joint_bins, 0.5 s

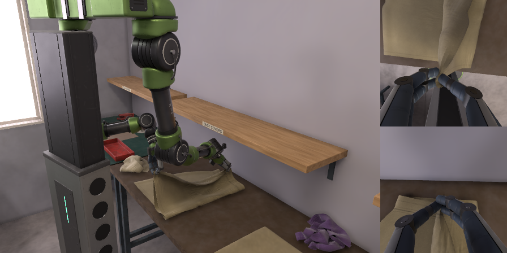R joints -6 5 73 37 -37 70, 635 -160 871, 63 -24 -74, -22 -97 12, 0, tips 0 -12 143, 12 -5 144, -12 1 146. L joints -44 -19 120 34 -80 119, 248 -24 957, 0 0 -100, -26 -97 0, 0, tips 0 -2 142, 12 -16 145, -12 -17 145. Torso joints 780. Base. Camera -591 -923 1607, 72 61 -33, 64 -77 0

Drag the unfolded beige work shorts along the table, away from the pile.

129 127 130 128 127 127 0 128 128 128 128 128 128 128 128 128 125 129 128 127 129 130 0 128 128 128 128 128 128 128 128 128 128 150 190 128
